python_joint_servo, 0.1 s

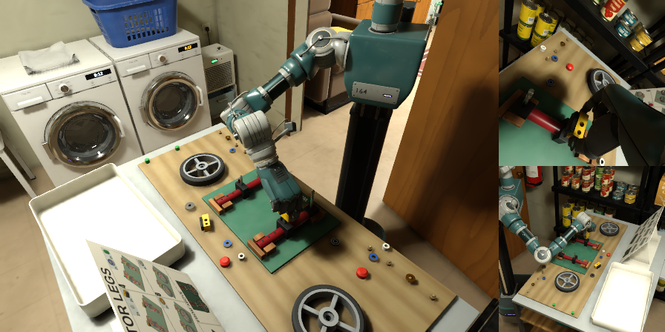R joints 50 36 -38 99 74 -83 -21, 551 -81 106, 0 0 -100, 43 90 0, 25, tips 14 18 125, 15 72 125, 6 45 62, -10 43 56, -22 42 50. Torso joints 684. Base. Camera 1060 118 703, -67 -39 -64, -47 88 -5
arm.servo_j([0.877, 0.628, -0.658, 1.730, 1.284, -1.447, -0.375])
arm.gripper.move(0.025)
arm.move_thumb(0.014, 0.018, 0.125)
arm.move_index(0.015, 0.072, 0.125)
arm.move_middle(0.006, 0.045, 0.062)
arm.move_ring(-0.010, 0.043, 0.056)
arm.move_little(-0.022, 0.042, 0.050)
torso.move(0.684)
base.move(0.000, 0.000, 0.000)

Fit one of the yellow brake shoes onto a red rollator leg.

arm.servo_j([0.869, 0.629, -0.660, 1.727, 1.280, -1.438, -0.381])
arm.gripper.move(0.010)
arm.move_thumb(0.015, 0.033, 0.122)
arm.move_index(0.016, 0.058, 0.122)
arm.move_ring(-0.011, 0.042, 0.056)
